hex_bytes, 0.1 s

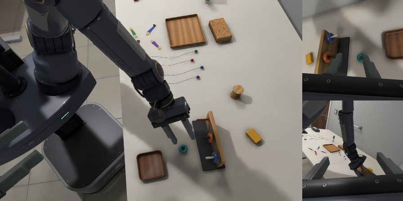R -270 368 116, 71 7 70, 66 -41 -63, 110. L 35 632 199, 40 74 -54, -90 42 -10, 48. Camera 711, -9 88 46, 100 10 0

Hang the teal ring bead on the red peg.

8008008008008008000007E182982A7F885B674915
